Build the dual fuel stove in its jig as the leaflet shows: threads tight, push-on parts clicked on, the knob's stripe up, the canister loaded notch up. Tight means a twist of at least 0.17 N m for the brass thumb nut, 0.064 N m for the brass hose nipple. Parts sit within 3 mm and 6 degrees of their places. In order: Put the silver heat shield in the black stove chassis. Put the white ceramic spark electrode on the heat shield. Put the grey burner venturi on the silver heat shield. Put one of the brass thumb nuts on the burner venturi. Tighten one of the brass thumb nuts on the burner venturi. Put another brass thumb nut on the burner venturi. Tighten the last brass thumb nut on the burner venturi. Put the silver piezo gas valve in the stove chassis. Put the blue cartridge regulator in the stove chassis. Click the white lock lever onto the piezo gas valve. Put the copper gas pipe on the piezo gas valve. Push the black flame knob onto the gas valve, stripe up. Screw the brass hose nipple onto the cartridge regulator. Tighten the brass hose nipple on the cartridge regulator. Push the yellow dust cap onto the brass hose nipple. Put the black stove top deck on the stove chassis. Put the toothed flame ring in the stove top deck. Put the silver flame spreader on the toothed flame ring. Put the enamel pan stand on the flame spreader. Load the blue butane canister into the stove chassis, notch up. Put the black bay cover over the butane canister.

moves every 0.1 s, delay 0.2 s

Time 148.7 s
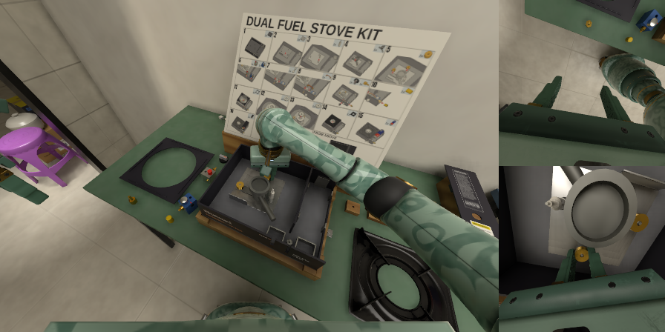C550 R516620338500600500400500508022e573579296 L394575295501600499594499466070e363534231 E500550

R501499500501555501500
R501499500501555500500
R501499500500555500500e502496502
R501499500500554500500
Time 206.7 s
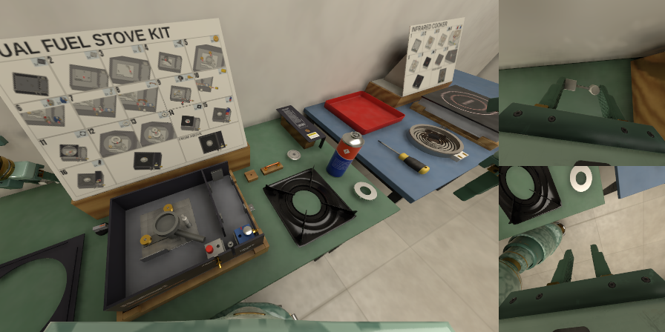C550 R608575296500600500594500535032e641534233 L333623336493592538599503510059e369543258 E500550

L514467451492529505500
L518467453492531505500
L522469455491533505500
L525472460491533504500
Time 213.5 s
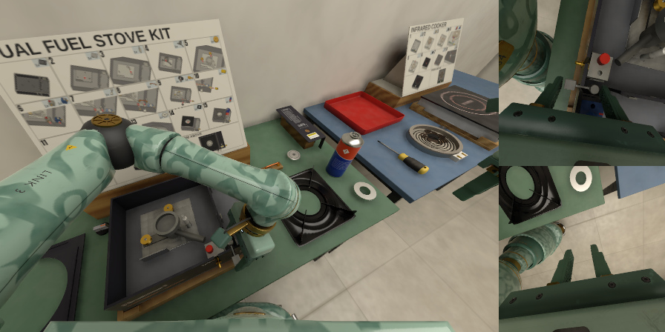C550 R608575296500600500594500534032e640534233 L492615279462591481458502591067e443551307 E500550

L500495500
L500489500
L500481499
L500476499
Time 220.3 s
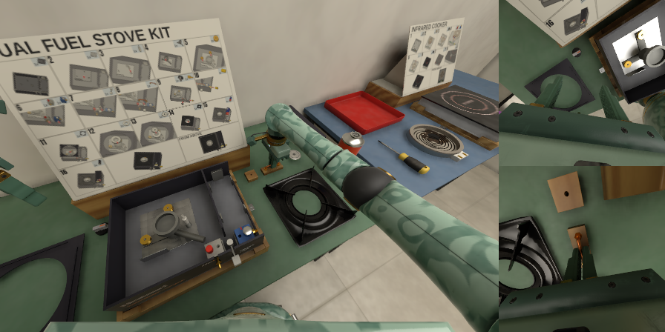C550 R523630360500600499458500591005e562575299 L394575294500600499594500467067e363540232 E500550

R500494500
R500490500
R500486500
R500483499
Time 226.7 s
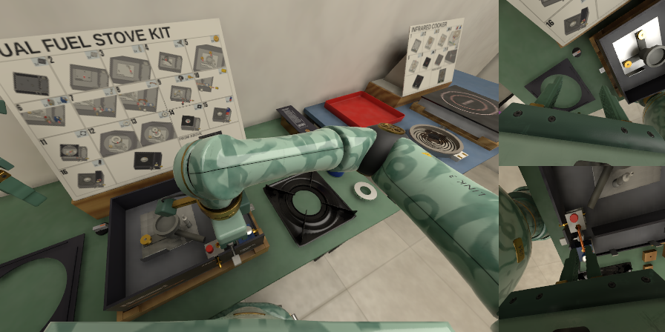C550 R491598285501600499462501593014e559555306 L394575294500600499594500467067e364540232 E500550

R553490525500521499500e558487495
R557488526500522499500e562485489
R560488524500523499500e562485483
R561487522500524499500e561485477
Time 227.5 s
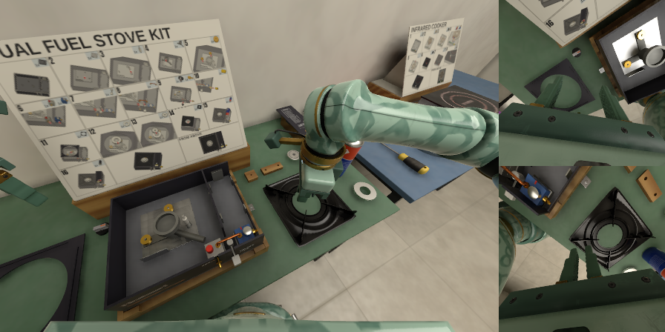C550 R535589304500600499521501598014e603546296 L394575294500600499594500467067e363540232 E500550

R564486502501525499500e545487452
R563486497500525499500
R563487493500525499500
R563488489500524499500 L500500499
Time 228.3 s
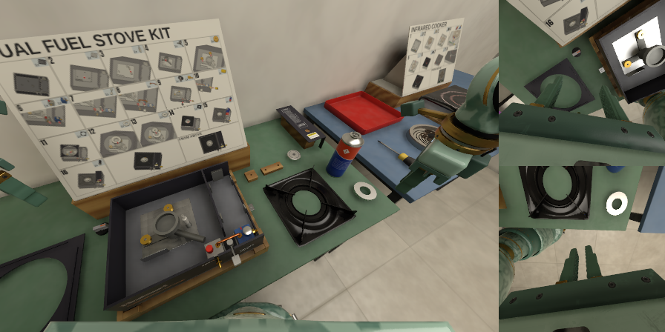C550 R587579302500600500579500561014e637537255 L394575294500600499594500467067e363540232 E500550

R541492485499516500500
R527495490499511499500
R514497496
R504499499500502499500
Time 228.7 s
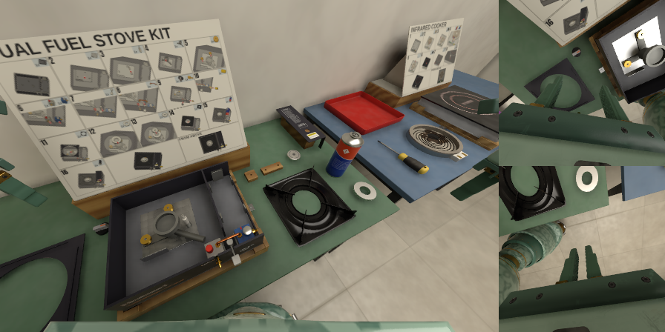C550 R606575296500600500593501538014e640535234 L394575294500600499594500467067e363540232 E500550

hold
R500500499
hold
B494500499
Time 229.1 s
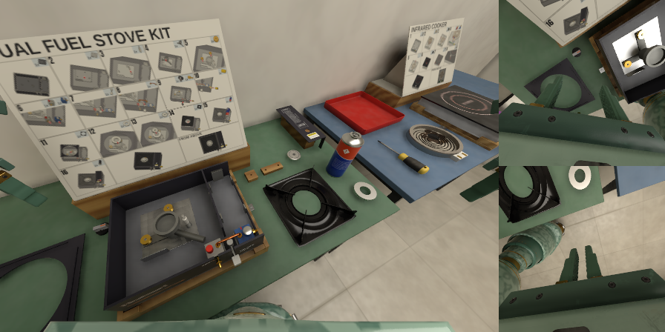C550 R608575295501600500594500534014e641535232 L394575294500600499594500467067e363540232 E500550

B482499499
B469497499
B459496500
B449496499
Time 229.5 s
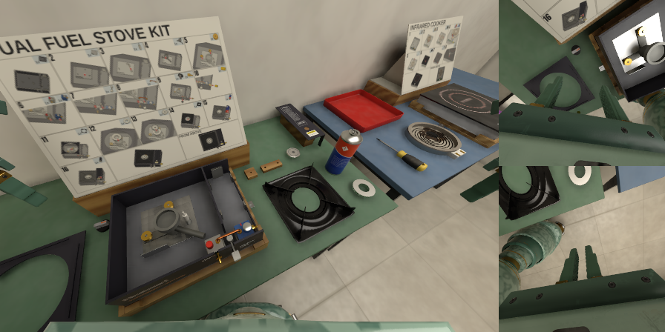C550 R609575294501600499594500534014e641535232 L394575294500600499594500467067e363540232 E500550

B441496499
B436495499
B434495499
B436495499
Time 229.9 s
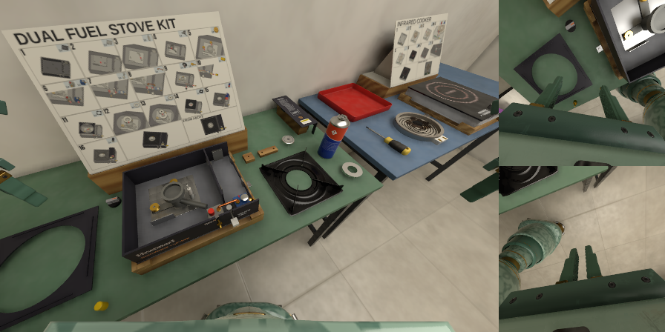C550 R609575295501600499594500534014e641535231 L394575294500600499594500467067e363540232 E500550

B438495499
B444496499
B453497499
B462497499
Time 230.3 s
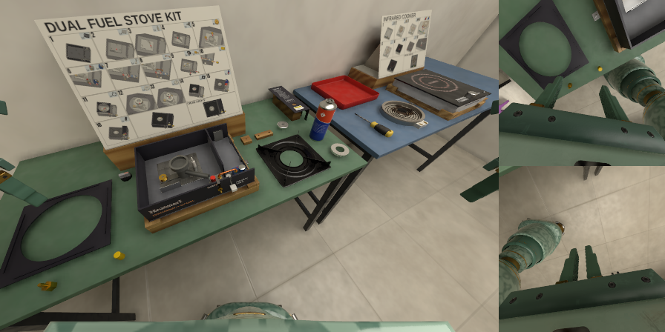C550 R609575295501600499594500534014e640535235 L394575294500600499594500467067e363540235 E500550

B475498499
B487499500
hold
hold
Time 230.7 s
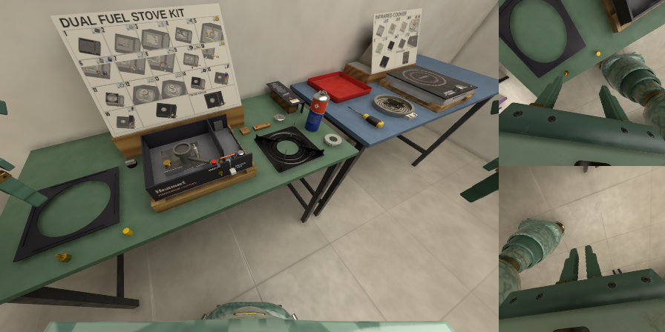C550 R608575295501600500594499534014e640535233 L394575294500600499594500467067e363540233 E500550

hold
hold
hold
hold
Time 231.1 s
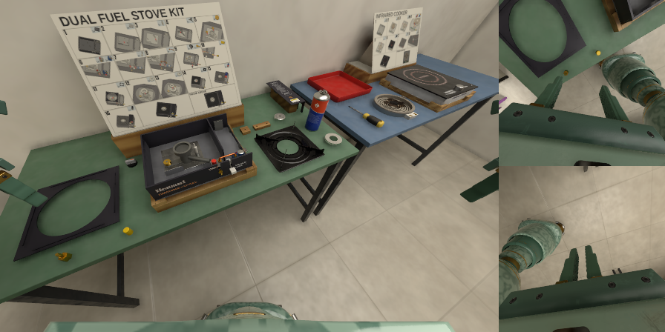C550 R609575295501600500594500534014e641535232 L394575294500600499594500467067e363540232 E500550

L499505507501498500491
L498511516503495500500
L496521528505492500500
L495528539507489500500
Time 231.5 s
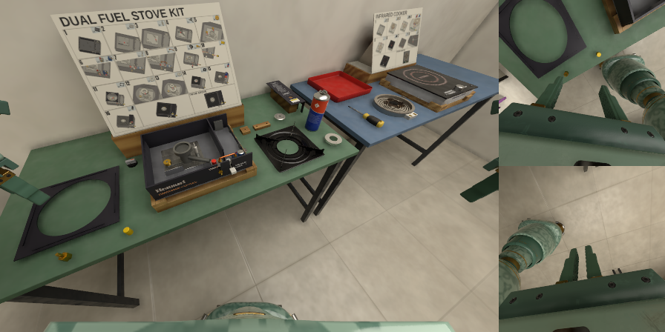C550 R609575295501600499594500534014e641535232 L394576296500600500595500469057e363540232 E500550

L494534547509487500500
L493535551510485500500
Re500499500 L492536552511485500500e506493531
L492536552511485501500e508499533
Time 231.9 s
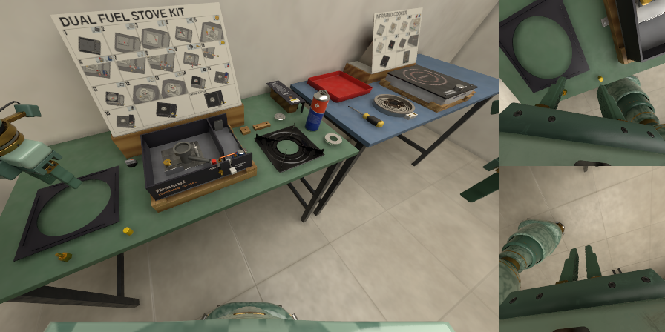C550 R609575295501600499594499534014e641535232 L392589313499600509599503485058e364535239 E500550

L493538552511485500500e511501536
L493536552511485500500e513504537
L492536552511485500500e516505539
L492536551511486501500
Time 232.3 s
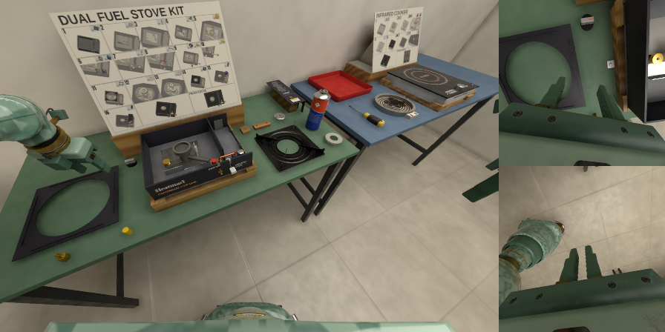C550 R608574294501600499594500534014e641535231 L389604334495598521600504507058e367532254 E500550

L493534549511486501500
L494532545510487500500
L495523534508490500500
L497514522505494500500
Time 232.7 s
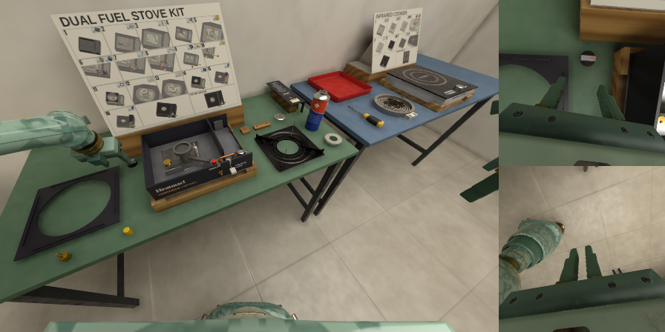C550 R609575295501600499594500534014e641535232 L385620355488594532596502528058e375536271 E500550

L498506511503497500500
L500502504
hold
hold
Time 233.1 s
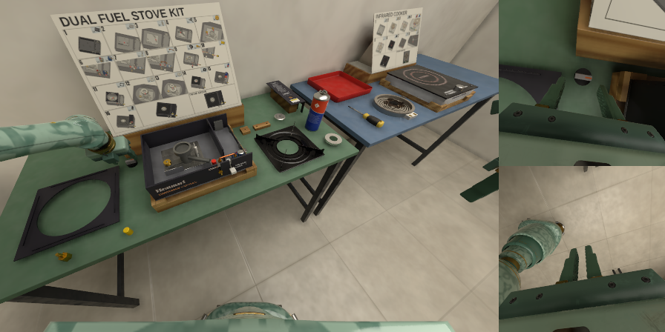C550 R609575295501600499594500534014e641535232 L384626363486592537593500536058e381541280 E500550

hold
hold
hold
L499500499
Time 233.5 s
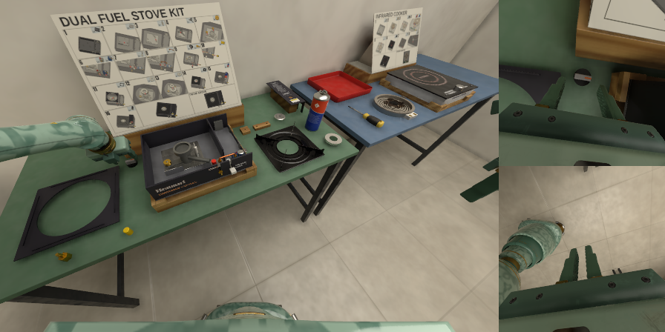C550 R609575295501600499594500534014e641535232 L384626363486592537593500536058e381541280 E500550

hold
hold
hold
L500502501500499500500
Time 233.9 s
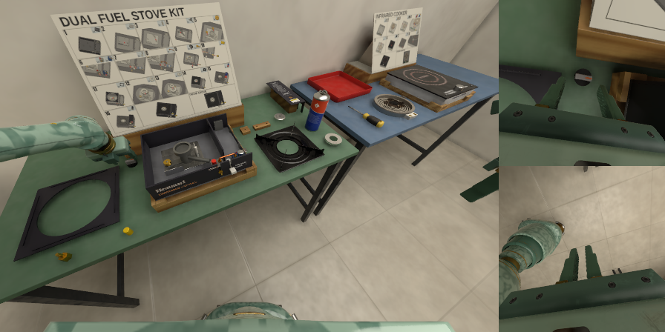C550 R609575295501600499594500534014e641535232 L384626363486592537593500536058e381541279 E500550

L500506502501498500500
L500512504501498500500
L499515506500498501500
L498515507500498501500
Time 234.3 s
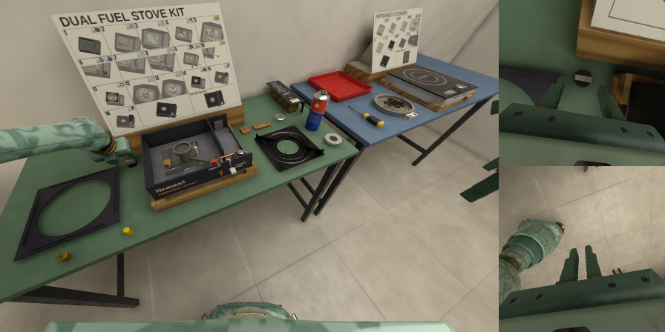C550 R609575295501600499594500534014e641535232 L384628364485592537593500538058e382542280 E500550

L499513506
L499510503
L499505502
hold
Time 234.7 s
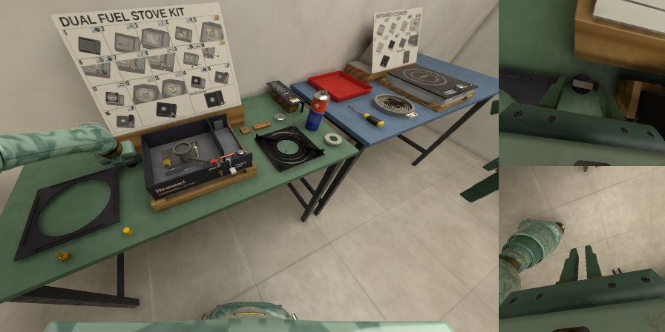C550 R609575295501600499594500534014e641535232 L383634366484592537592501539058e386546284 E500550

L500500500
hold
hold
L500500500500500500460
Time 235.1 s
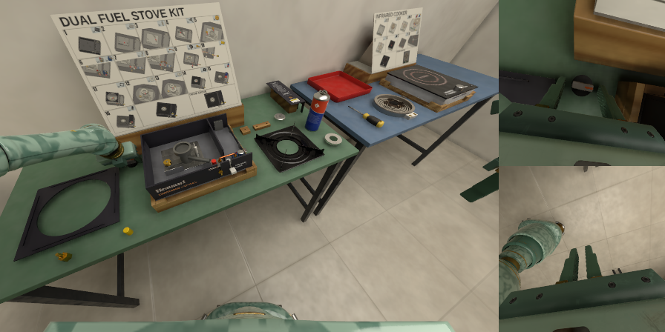C550 R609575295501600499594500534014e641535232 L383635367483591537592501539058e386547284 E500550

L500499500500500500460
L500499500500500500460
L500499499500500500490
L500500499500500500490
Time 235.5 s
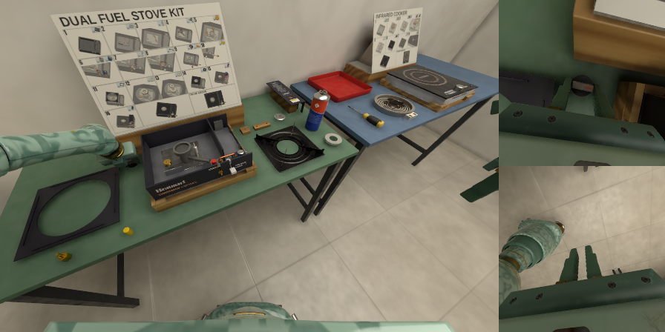C550 R609575295501600499594500534014e641535232 L383635367483591537592501539036e386547284 E500550

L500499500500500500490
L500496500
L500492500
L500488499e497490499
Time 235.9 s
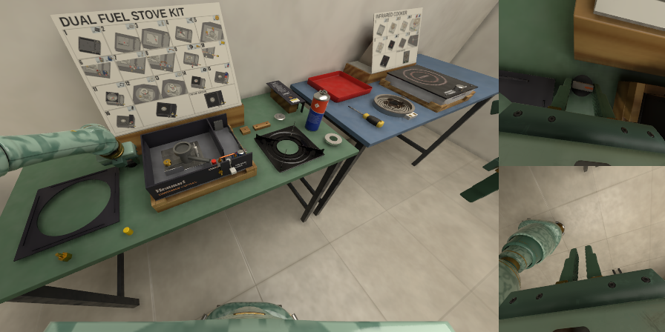C550 R609575295501600499594500534014e641535232 L383635367484592537592501539036e386547284 E500550

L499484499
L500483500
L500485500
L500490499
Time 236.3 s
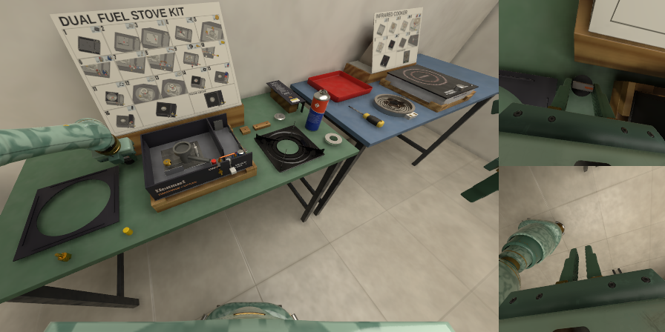C550 R608574295501600499594500534014e641535232 L383629367483591537592501539036e385543283 E500550

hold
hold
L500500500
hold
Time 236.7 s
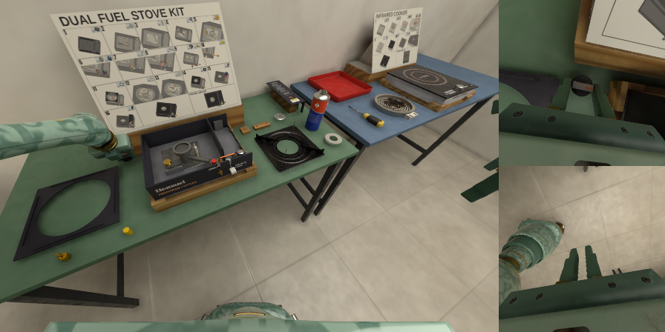C550 R609574295501600499594500534014e641535232 L383626367484592537592501539037e384541283 E500550

L498500495
L493500487
L486500474
L477499460500501500500
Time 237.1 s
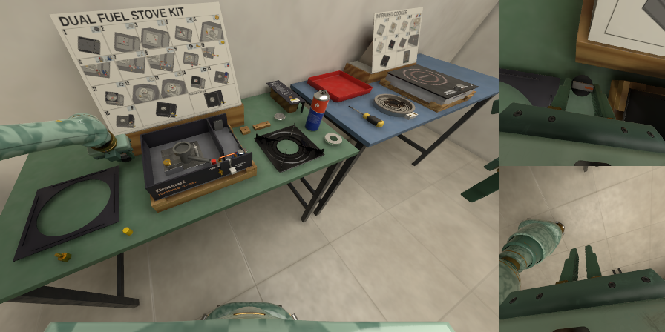C550 R608574295501600499594500534014e641535231 L382626365483591537592501539036e383541282 E500550

L472500449499502500500
L470503444498502499500
L473508450499502499500
L479514462499502500500
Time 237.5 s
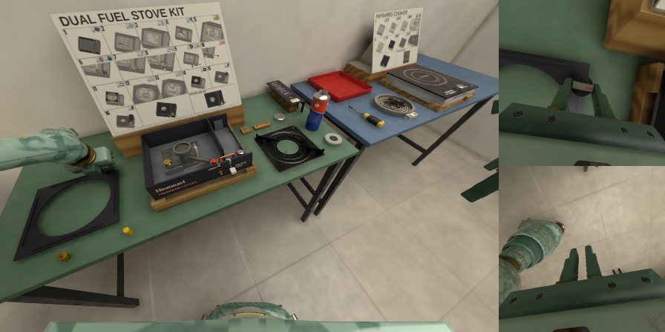C550 R609574295501600499594500534014e641535232 L373626348484592537593501538036e373540268 E500550

L486517475
L493517488
L498513496
L500508499
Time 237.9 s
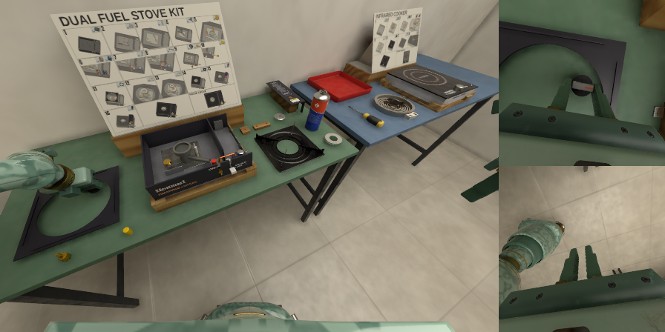C550 R609574295501600499594500534014e641535232 L365632334485592536593501536036e367541254 E500550

L500503500
hold
hold
L500501499500500500521
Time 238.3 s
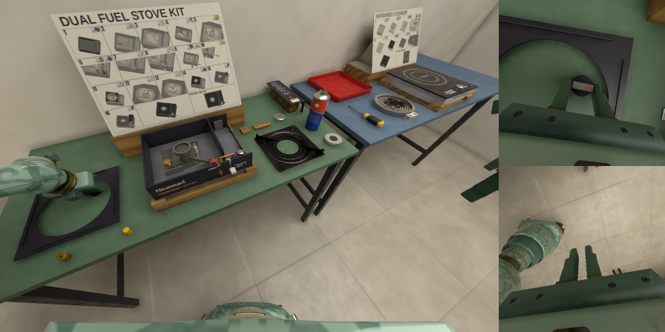C550 R608574295501600499594500534014e641535232 L365635334485592536593501536036e367542255 E500550

hold
hold
hold
L501499500
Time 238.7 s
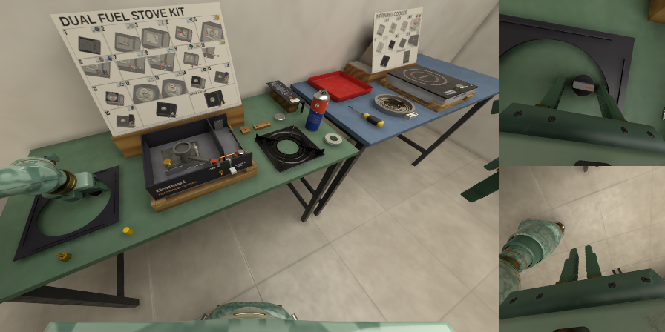C550 R609574295501600499594500534014e641535232 L365635333485592536593501536057e367542254 E500550

L502491497
L503483493
L503478491
L503479492
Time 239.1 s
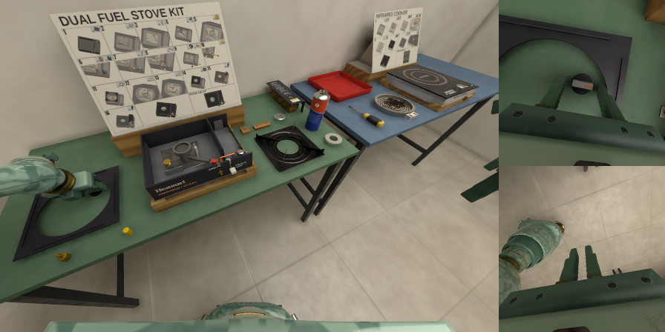C550 R609574295501600499594500534014e641535231 L366632332485592536593501536057e366541251 E500550

L502486495
hold
hold
hold
